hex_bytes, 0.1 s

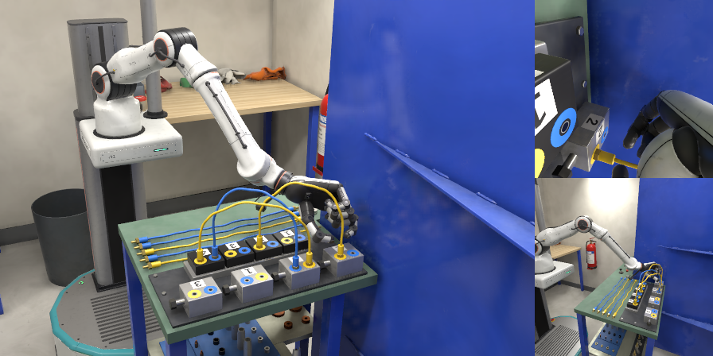R 197 688 1162, 39 46 -80, 90 -1 43, 14, tips 25 41 155, 25 92 156, 9 62 102, -14 58 90, -30 55 84. Base. Camera 787, 1 41 91, 100 -2 0

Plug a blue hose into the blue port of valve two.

7D3810737800800800E868008008008008008008008008008007F8810800800800800800800
